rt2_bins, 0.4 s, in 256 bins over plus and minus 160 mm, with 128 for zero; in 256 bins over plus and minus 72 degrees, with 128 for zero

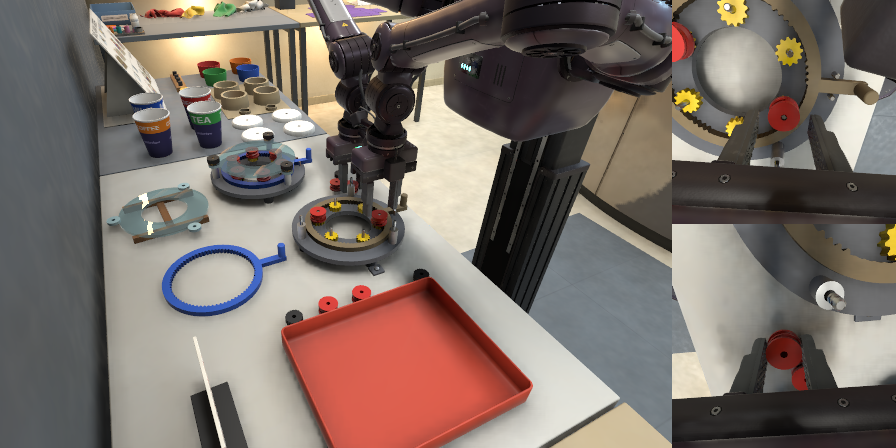R 323 -144 25, 0 0 -100, 100 0 0, 31. L 351 25 79, 0 0 -100, -100 0 0, 46. Base. Camera 719 587 519, -35 -73 -59, -90 43 1

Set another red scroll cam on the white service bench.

0 129 128 122 128 128 128 219 128 128 111 128 128 128 149 128 128 128
